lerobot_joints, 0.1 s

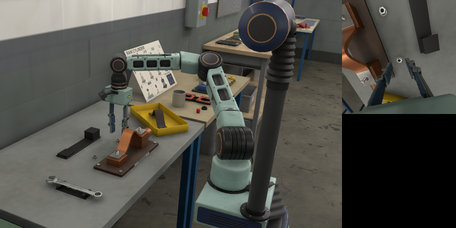R joints 63 61 85 89 -60 86 -60, 536 -146 62, 0 0 -100, 99 -10 -1, 45. Torso joints 253. Base. Camera -135 1114 704, 31 -88 -37, -93 -36 7
{"j1.pos": 62.5, "j2.pos": 60.6, "j3.pos": 84.6, "j4.pos": 89.4, "j5.pos": -60.1, "j6.pos": 85.8, "j7.pos": -59.8, "grip.pos": 33, "t1.pos": 252.7, "forward.pos": 0.0, "left.pos": 0.0, "turn_left.pos": 0.0}

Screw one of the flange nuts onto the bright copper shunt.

{"j1.pos": 62.7, "j2.pos": 63.0, "j3.pos": 87.0, "j4.pos": 89.3, "j5.pos": -62.5, "j6.pos": 87.8, "j7.pos": -81.9, "grip.pos": 33, "t1.pos": 252.6, "forward.pos": 0.2, "left.pos": 0.0, "turn_left.pos": 0.0}
